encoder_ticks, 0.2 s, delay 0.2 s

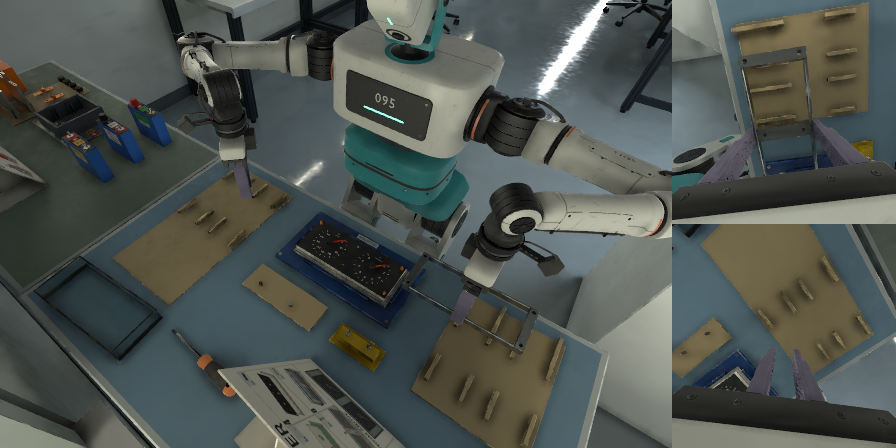R joints 89 56 -76 122 97 -101 110, 376 -223 125, 0 0 -100, -69 -73 0, 28. L joints 102 85 -96 137 -85 94 -35, 294 325 87, 0 1 -100, 100 4 0, 99. Torso joints 298. Base. Camera 755 340 748, -52 -40 -76, -61 79 1
3066,2680,1180,3432,3150,894,3303,28,3206,3014,960,3611,1081,3116,1645,99,298,0,0,2048

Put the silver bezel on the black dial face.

3067,2680,1181,3432,3151,894,3302,28,3246,2748,911,3610,1110,3039,1898,88,298,0,0,2048
